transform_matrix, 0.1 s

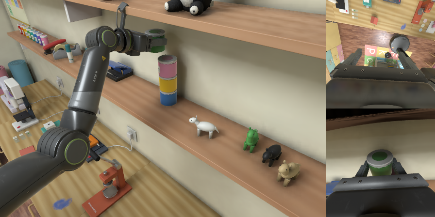R 863 -102 796, 97 -4 -23, -4 -100 0, 64. L 396 564 770, 0 0 -100, 0 -100 0, 110. Camera 320 -597 1034, 62 53 -58, 64 -77 -3
right matrix: 0.234 -0.044 0.971 0.863 -0.012 -0.999 -0.043 -0.102 0.972 -0.001 -0.234 0.796; gripper: 0.064
left matrix: 1.000 0.000 -0.002 0.396 0.000 -1.000 -0.002 0.564 -0.002 0.002 -1.000 0.770; gripper: 0.110

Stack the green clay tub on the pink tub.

right matrix: 0.235 -0.077 0.969 0.863 -0.019 -0.997 -0.074 -0.136 0.972 -0.001 -0.236 0.794; gripper: 0.062
left matrix: 1.000 0.000 -0.001 0.396 0.000 -1.000 -0.001 0.564 -0.001 0.001 -1.000 0.770
